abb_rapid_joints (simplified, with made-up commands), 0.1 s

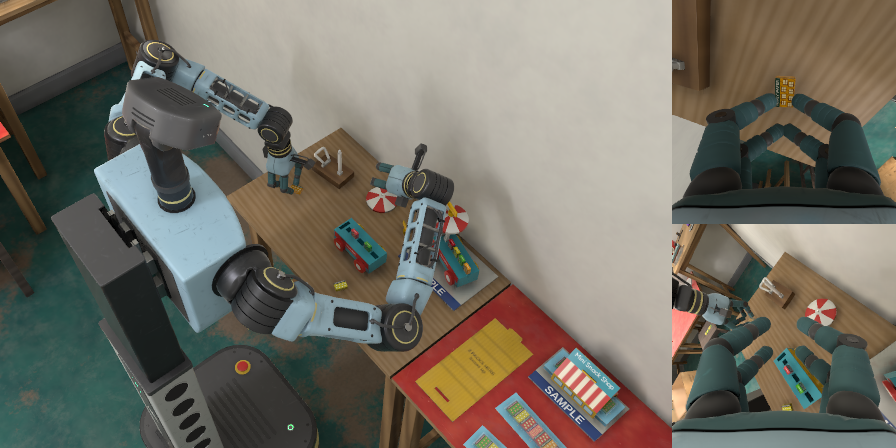R joints 47 31 -42 90 86 -72 88, 541 -38 208, 12 74 -66, 66 -56 -50, 26, tips 19 -21 131, 19 21 131, -19 21 131, -19 -21 131. L joints 80 55 -108 111 73 -64 86, 421 211 45, 4 -4 -100, -90 -44 -2, 14, tips 19 15 129, 19 -15 130, -19 -6 127, -19 6 127. Torso joints 719. Base. Camera -230 -840 1578, 35 46 -81, 78 -63 -2
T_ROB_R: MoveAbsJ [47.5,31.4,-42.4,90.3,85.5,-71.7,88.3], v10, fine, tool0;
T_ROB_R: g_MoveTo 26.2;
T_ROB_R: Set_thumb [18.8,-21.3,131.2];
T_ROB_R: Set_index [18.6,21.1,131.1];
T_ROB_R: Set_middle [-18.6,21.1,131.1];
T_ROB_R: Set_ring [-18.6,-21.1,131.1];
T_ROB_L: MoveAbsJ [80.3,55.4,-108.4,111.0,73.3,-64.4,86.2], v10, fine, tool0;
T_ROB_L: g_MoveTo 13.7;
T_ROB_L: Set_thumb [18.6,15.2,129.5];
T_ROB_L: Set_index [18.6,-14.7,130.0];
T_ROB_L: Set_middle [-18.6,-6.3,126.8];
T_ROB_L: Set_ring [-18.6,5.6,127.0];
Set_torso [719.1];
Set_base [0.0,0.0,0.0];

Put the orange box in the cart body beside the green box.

T_ROB_R: g_MoveTo 25.9;
T_ROB_R: Set_thumb [18.8,-20.8,130.8];
T_ROB_R: Set_index [18.6,21.4,131.2];
T_ROB_R: Set_middle [-18.6,21.5,131.2];
T_ROB_R: Set_ring [-18.6,-21.5,131.2];
T_ROB_L: MoveAbsJ [80.0,55.9,-106.8,115.6,66.9,-56.6,98.5], v200, fine, tool0;
T_ROB_L: g_MoveTo 0.0;
T_ROB_L: Set_thumb [18.6,3.8,125.3];
T_ROB_L: Set_index [18.6,2.3,122.7];
T_ROB_L: Set_middle [-18.6,1.4,123.2];
T_ROB_L: Set_ring [-18.6,-1.3,123.5];
